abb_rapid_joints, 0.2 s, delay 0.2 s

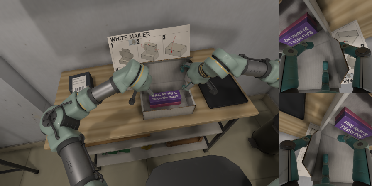R joints 90 34 -73 114 -152 113 132, 561 -114 154, 53 10 -84, 2 99 13, 70, tips 0 -44 146, 38 22 147, -36 21 146. L joints 89 32 -72 111 -150 110 128, 571 96 153, 52 -15 -84, 7 99 -13, 70, tips 0 44 147, 37 -22 147, -36 -21 146. Torso joints 297. Base. Camera 118 131 695, 60 -2 -80, -14 -99 -8
T_ROB_R: MoveAbsJ [89.6,33.9,-73.2,114.4,-151.7,113.4,132.4], vmax, fine, tool0;
T_ROB_R: g_MoveTo 70.2;
T_ROB_R: Set_thumb [0.0,-44.0,146.4];
T_ROB_R: Set_index [37.6,21.8,146.9];
T_ROB_R: Set_middle [-36.0,21.3,146.3];
T_ROB_L: MoveAbsJ [88.6,32.2,-72.1,111.3,-149.8,109.9,127.8], vmax, fine, tool0;
T_ROB_L: g_MoveTo 69.8;
T_ROB_L: Set_thumb [0.0,43.8,146.7];
T_ROB_L: Set_index [37.3,-21.6,146.7];
T_ROB_L: Set_middle [-36.1,-21.0,145.7];
Set_torso [297.0];
Set_base [0.0,0.0,0.0];

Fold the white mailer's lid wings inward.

T_ROB_R: MoveAbsJ [88.0,31.3,-68.8,111.7,-145.8,111.8,132.7], vmax, fine, tool0;
T_ROB_R: g_MoveTo 70.3;
T_ROB_R: Set_thumb [0.0,-41.9,146.3];
T_ROB_R: Set_index [38.4,22.3,146.4];
T_ROB_R: Set_middle [-38.5,21.7,146.8];
T_ROB_L: MoveAbsJ [88.8,30.0,-70.2,108.7,-141.8,106.6,129.4], vmax, fine, tool0;
T_ROB_L: g_MoveTo 70.6;
T_ROB_L: Set_thumb [0.0,41.8,146.3];
T_ROB_L: Set_index [37.5,-21.8,146.8];
T_ROB_L: Set_middle [-38.7,-21.7,146.8];
Set_torso [295.5];
Set_base [0.0,0.1,0.0];
